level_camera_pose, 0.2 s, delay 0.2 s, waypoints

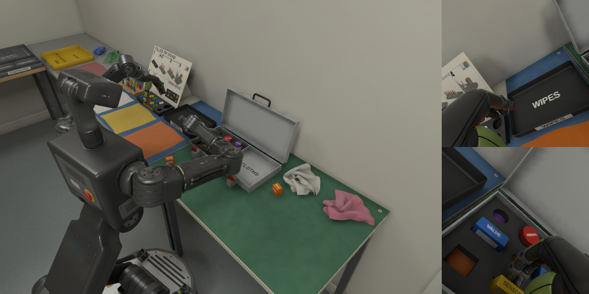R -74 892 1136, 1 100 -1, 71 0 71, 12, tips 16 31 125, 23 59 125, 7 57 125, -10 43 56, -22 42 51. L -344 691 1298, 0 100 0, -61 0 -79, 96, tips 15 12 123, 21 -106 124, 4 -106 125, -13 -107 122, -28 -104 102. Base. Camera 937, -1 62 79, 100 2 0
R482723534501600499571500571012t500500500i500500500m500500500r500500500l500500500 L414673574500600500439500421096t500500500i500500500m500500500r500500500l500500500 B500500500

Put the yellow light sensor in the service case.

R481724534501600500572499569000t499512497i500497499m499491496r500499501l501499501 B501501500
